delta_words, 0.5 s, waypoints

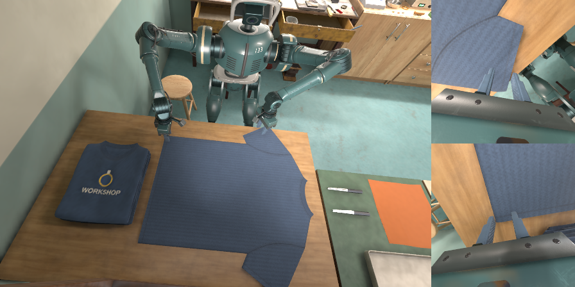R -176 826 562, 0 100 -1, -4 -1 -100, 36. L 294 826 627, 0 100 0, -42 0 91, 36. Base. Camera 1663, 6 84 54, 100 -7 0

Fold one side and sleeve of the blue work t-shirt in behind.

R left 1 down 19 near 3 cw 2 L right 1 down 20 ccw 3 B500500500
